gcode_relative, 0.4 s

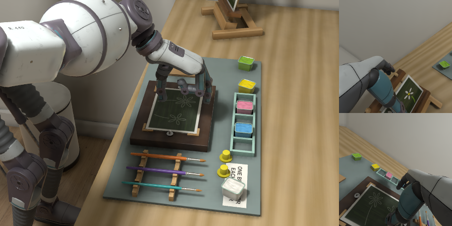R 596 -83 92, 3 4 -100, 99 15 4, 60, tips 22 3 153, 22 112 155, 8 54 93. L 636 473 223, 0 0 -100, -100 0 0, 119, tips 21 13 152, 30 -130 154, 6 -130 154. Camera 833 -976 781, -23 74 -63, 96 29 -1

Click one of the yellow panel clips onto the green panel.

T1 G91 G1 X41.6 Y-33.1 Z0.4 A-0.9 B0.0 C-0.3 S37.3
T1 M100 (thumb) 2.0 13.4 -15.2
T1 M100 (index) 1.1 -14.2 -9.7
